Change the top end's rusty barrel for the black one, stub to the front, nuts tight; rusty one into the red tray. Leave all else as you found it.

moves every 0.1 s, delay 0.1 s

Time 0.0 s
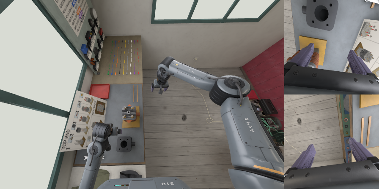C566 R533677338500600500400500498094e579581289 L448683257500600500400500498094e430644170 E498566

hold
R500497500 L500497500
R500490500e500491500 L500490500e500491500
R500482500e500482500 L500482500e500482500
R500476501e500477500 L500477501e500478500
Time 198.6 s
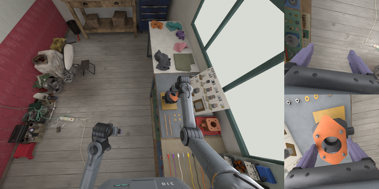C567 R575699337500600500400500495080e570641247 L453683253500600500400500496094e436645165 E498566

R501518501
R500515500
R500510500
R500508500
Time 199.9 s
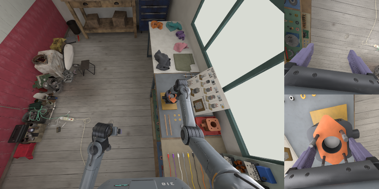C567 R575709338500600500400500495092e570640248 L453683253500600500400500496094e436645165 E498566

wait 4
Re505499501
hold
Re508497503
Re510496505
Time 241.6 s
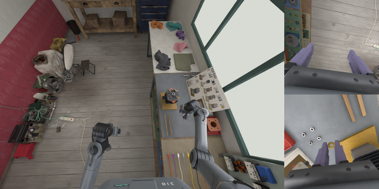C567 R596720301500600501404500529020e579650219 L453683253500600500400500496094e436645165 E498566

R486445515499505500500
R478450522499506500500
R469464531499506500500
R462479538500506500500
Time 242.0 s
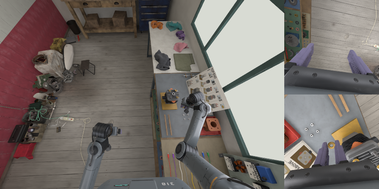C567 R590697308500600500407500537020e562649228 L453683253500600500400500496094e436645165 E498566

R460492539500505500500
R462499536500504500500
R472502527500503500500
R482503518500502500500
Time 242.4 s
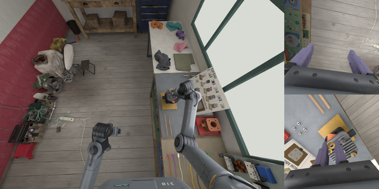C567 R573691324500600500410500544020e563645238 L453683253500600500400500496094e436645165 E498566

R491507509
R497510502
R500507500
hold
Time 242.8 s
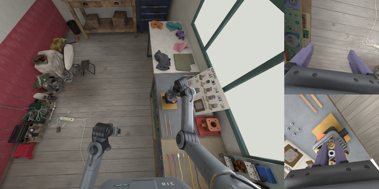C567 R568694328500600499411500546020e565644242 L453683253500600500400500496094e436645165 E498566

hold
hold
R500503500
R500505500
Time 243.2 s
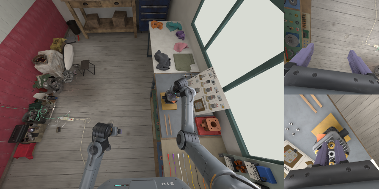C567 R568695329500600500411500545020e565644242 L453683253500600500400500496094e436645165 E498566

R501506500
R501506500
hold
hold
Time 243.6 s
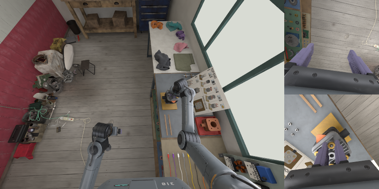C567 R568697329500600500411500545020e566644242 L453683253500600500400500496094e436645165 E498566

hold
R499503500
R499505500
R500506500
R500506500
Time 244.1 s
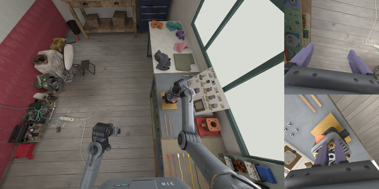C567 R568698329500600500411500545020e567644242 L453683253500600500400500496094e436645165 E498566

hold
hold
R500501499500500500511
hold
hold
